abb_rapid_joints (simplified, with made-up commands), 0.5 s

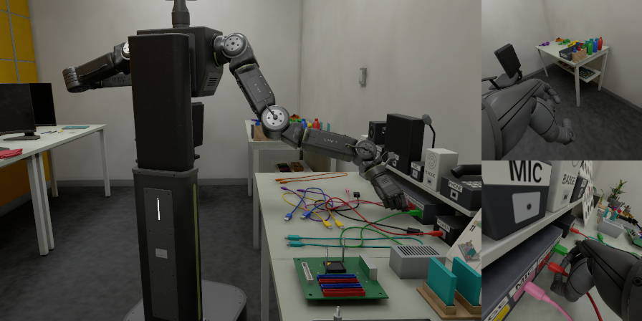R joints -24 27 77 54 -7 -50 97, -71 -771 18, 17 -37 -91, -91 -41 0, 3, tips 16 27 90, 15 47 91, 6 38 52, -9 37 46, -19 36 42. L joints -29 70 21 127 71 -47 43, 423 300 262, 4 -50 -87, -100 -9 0, 20, tips 14 -17 91, 14 -62 91, 5 -36 62, -8 -34 55, -18 -33 50. Torso joints 821. Base. Camera -1170 -661 404, 92 33 -22, 33 -94 -1
T_ROB_R: MoveAbsJ [-24.4,27.3,77.2,54.3,-7.2,-49.8,97.3], v10, fine, tool0;
T_ROB_R: g_MoveTo 3.1;
T_ROB_R: Set_thumb [16.2,27.0,90.5];
T_ROB_R: Set_index [15.5,47.0,91.3];
T_ROB_R: Set_middle [5.6,38.4,52.0];
T_ROB_R: Set_ring [-9.0,36.6,46.1];
T_ROB_R: Set_little [-18.8,35.7,42.4];
T_ROB_L: MoveAbsJ [-29.3,70.3,20.9,126.9,71.0,-46.5,43.2], v10, fine, tool0;
T_ROB_L: g_MoveTo 19.8;
T_ROB_L: Set_thumb [13.8,-16.6,90.6];
T_ROB_L: Set_index [13.6,-61.7,91.4];
T_ROB_L: Set_middle [5.3,-36.3,62.0];
T_ROB_L: Set_ring [-8.3,-34.1,55.4];
T_ROB_L: Set_little [-17.9,-32.6,50.1];
Set_torso [821.1];
Set_base [0.0,0.0,0.0];

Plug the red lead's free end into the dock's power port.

T_ROB_R: MoveAbsJ [-23.8,29.2,77.0,51.5,-7.3,-49.0,97.3], v30, fine, tool0;
T_ROB_R: g_MoveTo 0.0;
T_ROB_R: Set_thumb [16.4,43.5,81.5];
T_ROB_R: Set_index [19.0,32.1,81.3];
T_ROB_R: Set_middle [5.6,38.4,52.1];
T_ROB_R: Set_ring [-9.0,36.6,47.1];
T_ROB_R: Set_little [-18.4,35.7,42.6];
T_ROB_L: MoveAbsJ [-29.2,70.4,20.7,126.9,70.9,-46.5,43.4], v10, fine, tool0;
